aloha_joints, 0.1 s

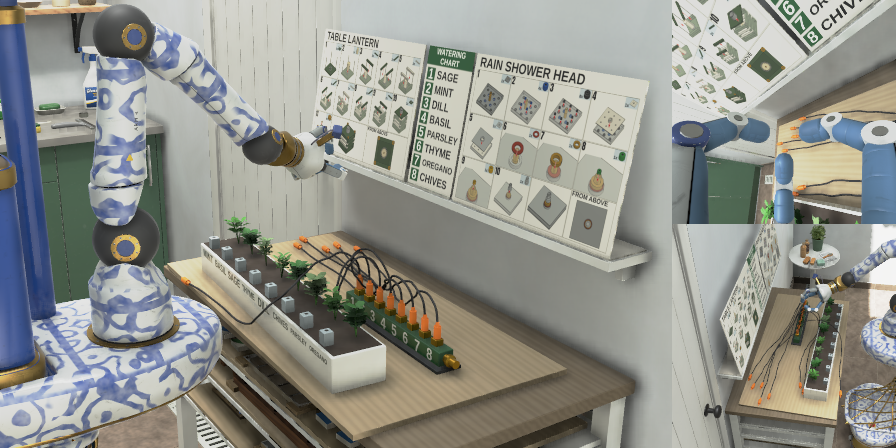R joints 21 -2 23 139 136 34 23, 543 119 1177, 84 42 -34, -24 -27 -93, 30, tips 0 -23 133, 20 12 132, -20 12 132. Torso joints 576. Base. Camera -389 -1386 1623, 51 80 -31, 85 -53 0
[0.360, -0.036, 0.403, 2.426, 2.375, 0.592, 0.408, 0.21, 0.000, -0.023, 0.133, 0.020, 0.012, 0.132, -0.020, 0.012, 0.132, 0.576, 0.000, 0.000, 0.000]

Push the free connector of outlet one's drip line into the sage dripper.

[0.360, -0.037, 0.403, 2.427, 2.374, 0.593, 0.409, 0.21, 0.000, -0.023, 0.133, 0.021, 0.012, 0.132, -0.021, 0.012, 0.133, 0.576, -0.004, 0.043, 0.000]
